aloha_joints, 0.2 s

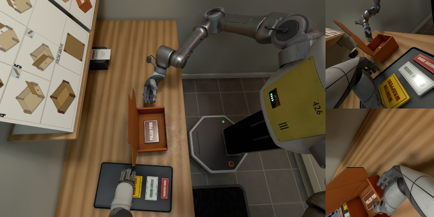R joints 28 56 -42 118 67 -47 126, 602 -144 108, 6 97 -23, 51 -22 -83, 47, tips 13 19 134, 25 82 136, 6 82 136, -11 83 132. L joints 62 54 -63 76 115 -65 -74, 697 257 80, 9 -3 -100, 10 99 -2, 104, tips 9 10 132, 25 -114 134, 6 -115 134, -12 -116 130. Torso joints 787. Base. Camera 570 160 814, -4 -34 -94, -100 4 3
[1.080, 0.936, -1.092, 1.323, 2.006, -1.130, -1.300, 1.00, 0.009, 0.010, 0.132, 0.025, -0.114, 0.134, 0.006, -0.115, 0.134, -0.012, -0.116, 0.130, 0.483, 0.980, -0.728, 2.053, 1.169, -0.816, 2.194, 0.45, 0.013, 0.019, 0.134, 0.025, 0.082, 0.136, 0.006, 0.082, 0.136, -0.011, 0.083, 0.132, 0.787, 0.000, 0.000, 0.000]

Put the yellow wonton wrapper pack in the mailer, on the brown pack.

[1.052, 0.902, -1.090, 1.277, 1.991, -1.119, -1.337, 1.00, 0.008, 0.013, 0.131, 0.025, -0.115, 0.133, 0.006, -0.115, 0.133, -0.012, -0.116, 0.130, 0.483, 0.979, -0.728, 2.051, 1.170, -0.816, 2.194, 0.45, 0.014, 0.020, 0.134, 0.025, 0.082, 0.136, 0.006, 0.082, 0.136, -0.011, 0.083, 0.132, 0.787, 0.000, 0.000, 0.000]
